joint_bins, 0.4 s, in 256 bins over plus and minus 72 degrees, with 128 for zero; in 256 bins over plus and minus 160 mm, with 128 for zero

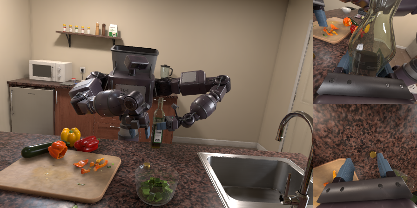R joints 87 19 -48 67 -95 100 -102, 658 88 147, -20 24 -95, 29 94 17, 61. L joints 92 91 -111 130 32 34 -144, 459 181 138, 11 -98 -16, -99 -11 1, 62. Torso joints 213. Camera 1602 85 514, -97 6 -22, 4 99 10

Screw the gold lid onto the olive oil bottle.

135 116 112 106 114 120 101 165 128 128 128 128 128 128 128 140 128
